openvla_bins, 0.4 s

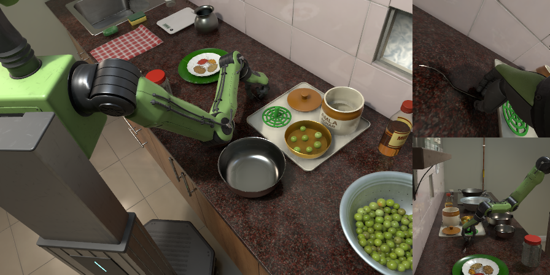R 200 -170 1265, 10 67 74, 95 -29 14, 21, tips 15 28 124, 24 64 125, 6 63 125, -10 40 66. Base. Camera 894, -15 -64 -76

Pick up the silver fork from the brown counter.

128 128 128 128 128 128 25 128 131 128 128 124 128 128 123 128 128 128 128 128 128 128
